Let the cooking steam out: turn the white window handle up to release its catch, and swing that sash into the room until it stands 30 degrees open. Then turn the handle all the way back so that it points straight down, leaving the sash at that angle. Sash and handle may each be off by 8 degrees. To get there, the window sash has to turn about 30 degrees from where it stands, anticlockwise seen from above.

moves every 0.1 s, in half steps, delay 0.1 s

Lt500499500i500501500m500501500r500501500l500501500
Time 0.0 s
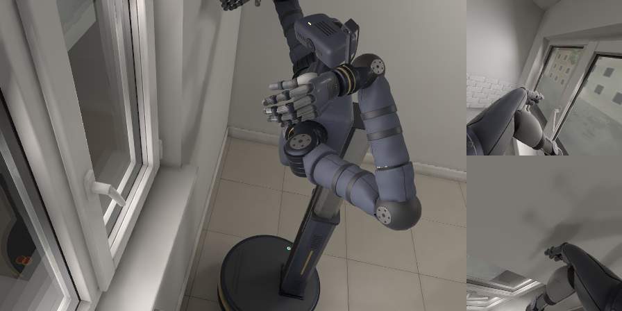C545 R516629537460535415417526550096t515488623i521606624m504606625r487607622l472604602e561657626 L529619411408538509521529593096t515512623i521394624m504394625r487393622l472396602e606666380

L493502496495500502500t500491501i500509501m500509500r500509500l500507504
L481504492485502503500t500488501i500513501m500512500r500512500l500508504
L468508488476504503500t500485501i500513501m500512500r500512500
L457512482469506504500t500487500i500512500m500512500r500512500l501507503
L454516480466506505500t500488500i500511500m500512500r500512500l501509503
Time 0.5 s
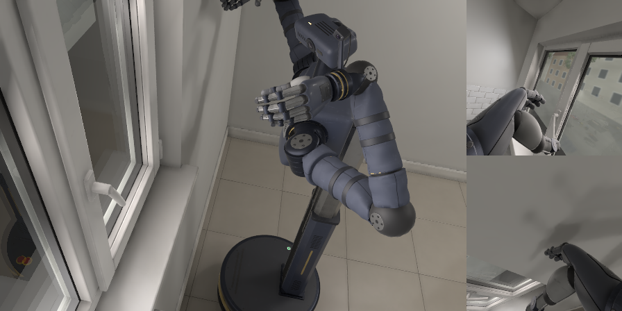C545 R516629537460535415417526550096t515488623i521606624m504606625r487607622l472604602e561657626 L524620409407537506522542588074t515497625i521409626m504407625r488407622l472404606e602669378

L456520481464506504500t500494500i500510500m500512500r500512500l500511502
L457524482464508504500t500495500i500504500m500505500r500505500
L460526486464510504500t500496500i500503500m500504500r500504500l500505500
L462526487464510504500l500503500e434574474
L461526488464510504500i500503500l500503500e469570486
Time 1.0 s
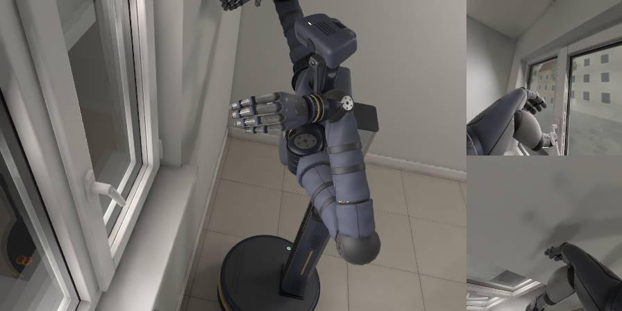C545 R516629537460535415417526550096t515488623i521606624m504606625r487607622l472604602e561657626 L512626404406535502527569567051t515486624i521420626m504420625r488420622l472417609e586684368

L463526489464510504500t500490499i500507499m500504499
L467528489466512505500t500496500i500502500m500502500
L470528489468512506500t500501500i500498500m500499500
L470530489467512507500m500498500
L469530486467512507500m500499500
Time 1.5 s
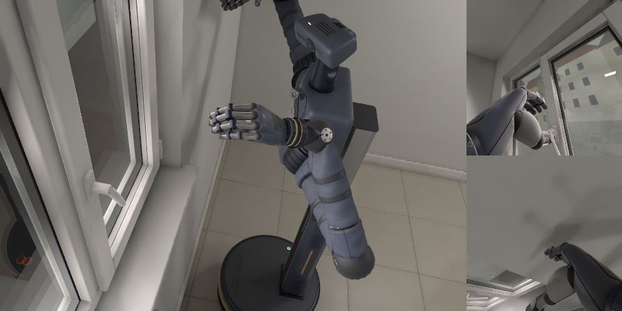C545 R516629537460535415417526550096t515488623i521606624m504606625r487607622l472604602e561657626 L502633401405531501529588537045t515482624i521423625m504422625r488421622l472419609e589700368

L467528485467512507500
L469528486467510507500t500501500
L471530487465510506500
L473532486464512508500
L476532485466512509500
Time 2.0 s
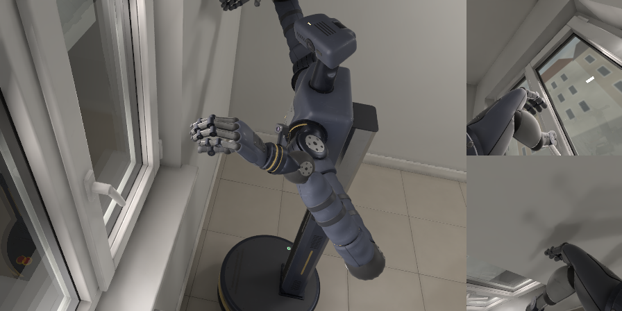C545 R515629537460535415417526550096t515488623i521606624m504606625r487607622l472604602e561657626 L494641397403525502525597503048t515484624i521422625m504422625r488421622l472419609e599707372

L478530486469510507500
L481528485474508507500
L484524487477506506500
L483526489474508507500e532398526
L480532492469510507500e502424513
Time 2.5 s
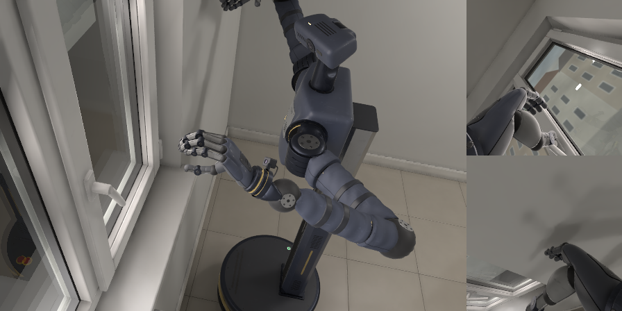C545 R516629537460535415417526550096t515488623i521606624m504606625r487607622l472604602e561657626 L488649393402519503518595476048t515485624i521422625m504422625r488421622l472419609e613691378

L475540487465510506500e487450500
L474542482465512506500e475466491
L475544482465512506500e471478487
L477544483465512506500
L480540487465512506500
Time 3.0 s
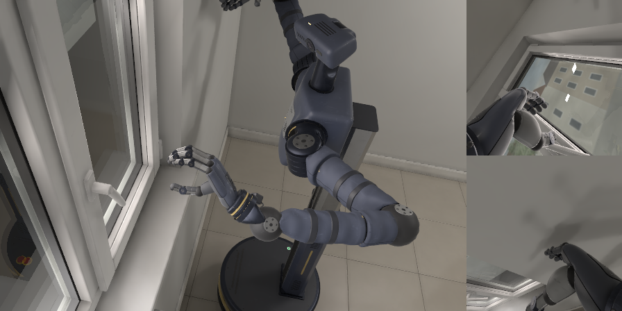C545 R515629537460535415417526550096t515488623i521606624m504606625r487607622l472604602e561657626 L482659389401515508508583445048t515485624i521422625m504422625r488421622l472419609e609678378

L479538489465512506500
L477538488466510505500
L476538485466510505500
L477536483466512505500
L477534483466512505500
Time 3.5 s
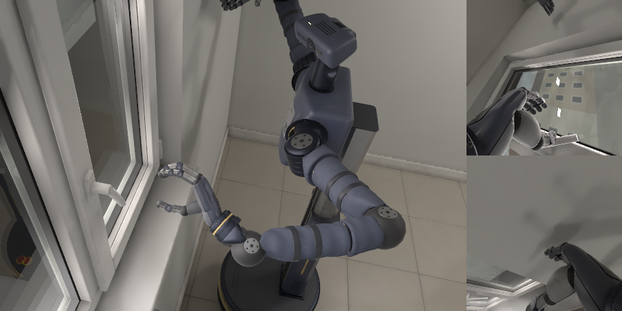C545 R516629537460535415417526550096t515488623i521606624m504606625r487607622l472604602e561657627 L476670385402513514496560420048t515485624i521422625m504422625r488421622l472419609e599676374

L479532484466512505500
L482530484466514505500
L483526484471512503500
L488518489479508500500
L492510494487504500500
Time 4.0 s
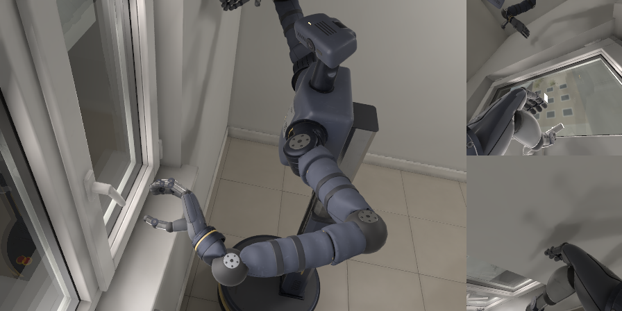C545 R516629537460535415417526550096t515488623i521606624m504606625r487607622l472604602e561657627 L471678381403514522484534407048t515485624i521422625m504422625r488421622l472419609e587675370

hold
hold
hold
hold
L471504507500498500500t500495500i500505500m500505500r500505500l500506500
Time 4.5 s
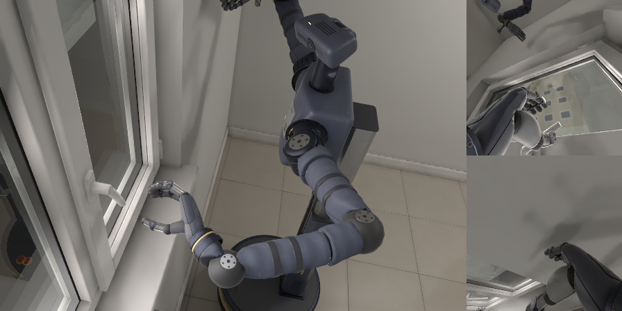C545 R516629537460535415417526550096t515488623i521606624m504606625r487607622l472604602e561657627 L470679381404515522483530406048t515485624i521422625m504422625r488421622l472419609e585675370

L441508514497498501500t500488500i500512500m500512500r500512500l500513500
L431512516t500488500i500512500m500512500r500512500
L433510515t500496500i500502500m500501500r500506500l500504500
L449508511t501487497i500507498m500503499r500503500l500501500
L464504508t500500499i500502500m500501500
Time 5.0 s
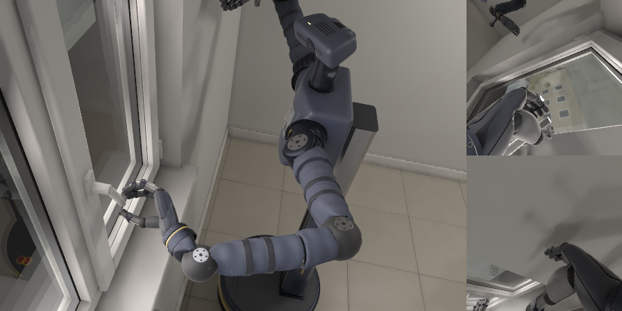C545 R515629537460535415417526550096t515488623i521606624m504606625r487607622l472604602e561657627 L455682384404515521484529406027t515474624i521432625m504431625r488433622l472431609e574679368

L478500507t501491497i500507498m500505499
L487500507t499504502i500499501m500501501
L494496511t500496500i500502500m500501500
L500492518t499504502i500497501
L505488525503500499500t500503501
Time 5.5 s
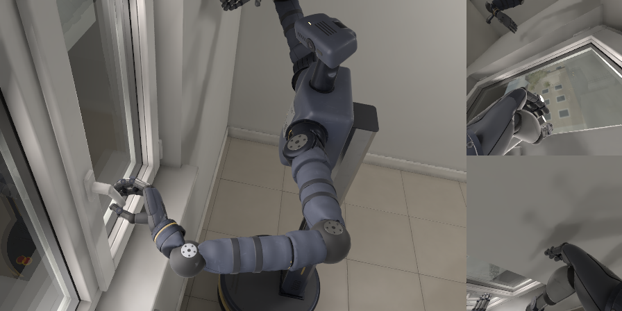C545 R516629537460535415417526550096t515488623i521606624m504606625r487607622l472604602e561657627 L450682387403515521484529406017t515468624i521437625m504435625r488434622l472432609e568682367

L508482531504500500500
L508478536507500499500
L510474541507500499500t499493499
L512470547509502500500t498487498
L513464552509502500500t497480497
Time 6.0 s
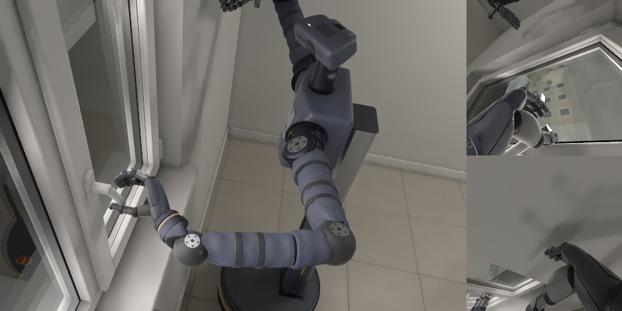C545 R515629534460536416417526550096t515488623i521606624m504606625r487607622l472604602e561657626 L451679391403515520486535407039t518489626i521435625m504435625r488434622l472432609e571680367

L515458558512502499500t496473497
L518450561516504499500t495466496
L518446559521502500500t494462495
L518442557521502500500t494459494
L518438552522502498500t493458492
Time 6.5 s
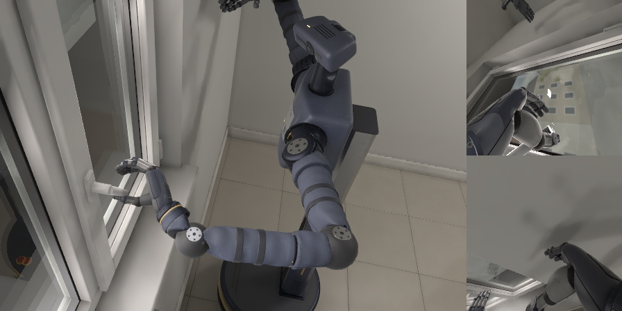C545 R515629533460536416418526550096t515488623i521606624m504606625r487607622l472604602e561657627 L452674396404514523487551415038t521488625i521435625m504435625r488434622l472432609e573680367

L517436545522502498500t492459490
L517434536523502499500t491463490
L516432525525500500500t490467489
L515432515528500499500t490470489
L515428510530500498500t488472490
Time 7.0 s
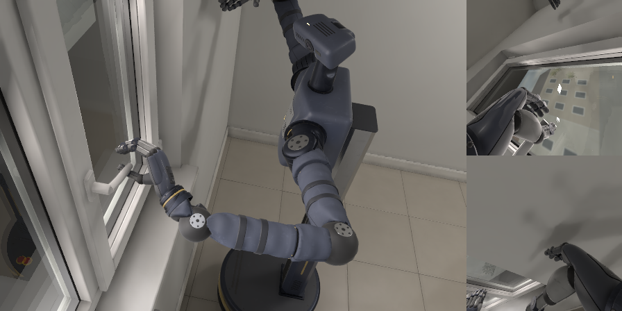C545 R514629536460535416417526550096t515488623i521606624m504606625r487607622l472604602e561657626 L453663402404512527489570429020t521470624i521435625m504435625r488434622l472432609e573681367

L518424505530500498500
L516430499526500498500t486478491
L516442495519500499500t485480492
L516456491514500499500t486482492
L515460490t485479492
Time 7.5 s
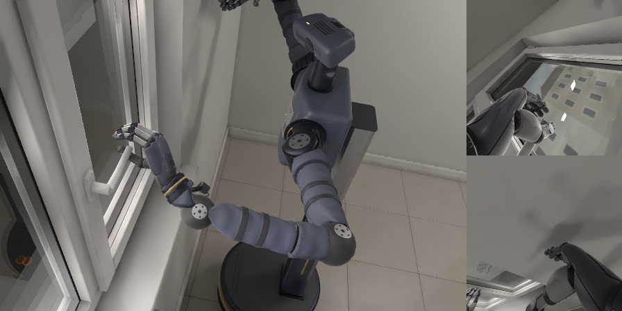C545 R515629537460535415417526550096t515488623i521606624m504606625r487607622l472604602e561657626 L453652403405509530492586450020t521470624i521435625m504435625r488434622l472432609e573684367

hold
L516470491496498503500
L515470490
L514472491t483472491
hold
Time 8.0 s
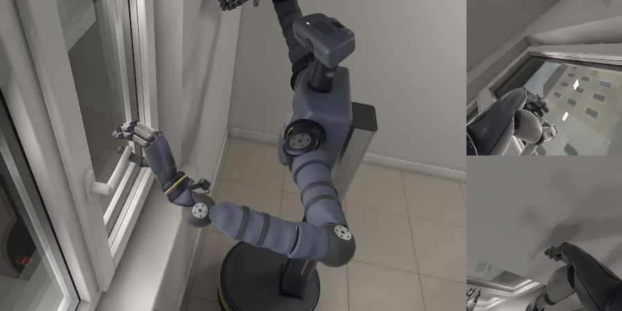C545 R514629537460535415417526550096t515488623i521606624m504606625r487607622l472604602e561657626 L453651403405508530493588453026t522476625i521435625m504435625r488434622l472432609e573684367

L515472490t482471490
L517474489t482470490
L523474490495496502500
L532474490494494503500t482470490
L546474490494492503500t482470489
L561474491495486502500t482469489
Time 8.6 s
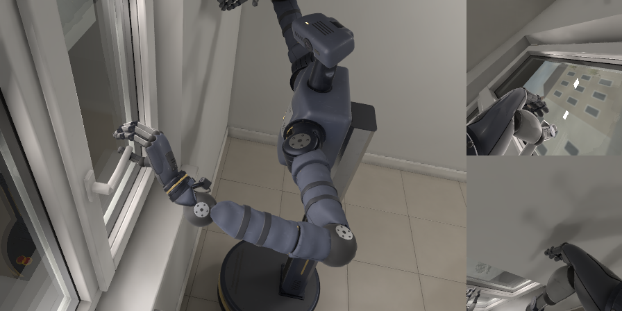C545 R514629537460535415418526550096t515488623i521606624m504606625r487607622l472604602e561657627 L453652403404508528494588452025t521475625i521435625m504435625r488434622l472432609e575685367

L574474492496482503500
L582472495496482503500
L581472497495480502500t483471489
L577472500494480503500
L573472502494480503500
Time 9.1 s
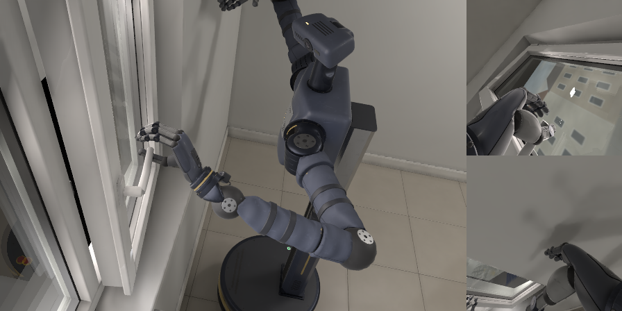C545 R514629537460535415417526550096t515488623i521606624m504606625r487607622l472604602e561657626 L466652403401509513501588452023t519473625i521435625m504435625r488434622l472432609e589690368

L574474505495480502500
L575474508495480502500
L576474511495480502500
L574474514495480502500
L569474516495482502500
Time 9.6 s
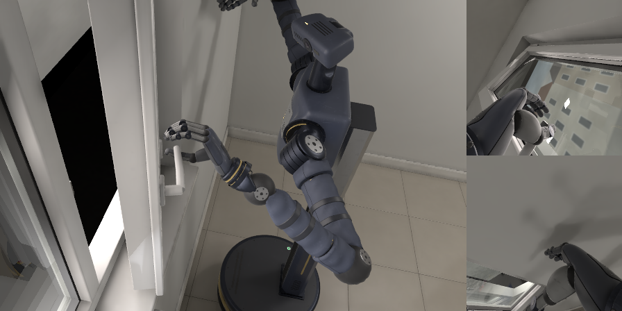C545 R513629537460535415418526550096t515488623i521606624m504606625r487607622l472604602e561657626 L478652405400509498509588453024t519474625i521435625m504435625r488434622l472432609e593713371

L561476514493484501500
L553476512494486499500
L545476510494488499500
L537474503494490499500
L528476499493494501500e502488496
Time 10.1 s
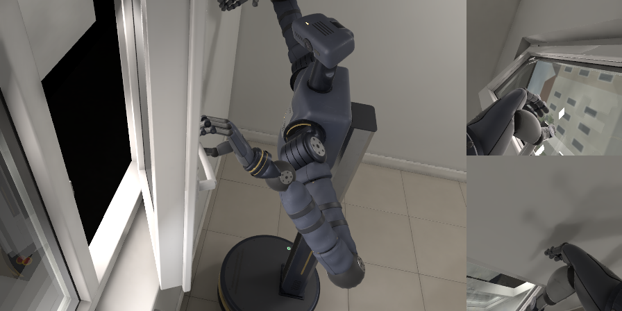C545 R514629537460535415417526550096t515488623i521606624m504606625r487607622l472604602e561657626 L490652409402508483515588455025t519475625i521435625m504435625r488434622l472432609e593722373

L519492490489500508500
L516508479488506514500
L514522469485510515500t484472489
L515530467482510513500t486479490
L511538474480510512500t490487493
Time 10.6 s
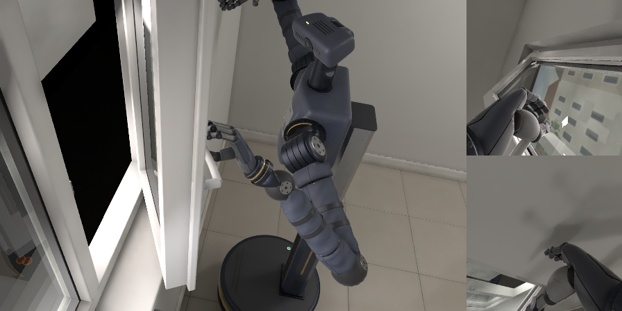C545 R514629537460535415417526550096t515488623i521606624m504606625r487607622l472604602e561657627 L492655407401498486506586449009t511459621i521435625m504435625r488434622l472432609e599727378

L504546484478510507500t494496497
L500554482474506498500t497503501i500510499
L499562477470502489500t506516507i501521498
L500562466469498486500t510520508i501525497
L504560459470498484500t510518506i501529496
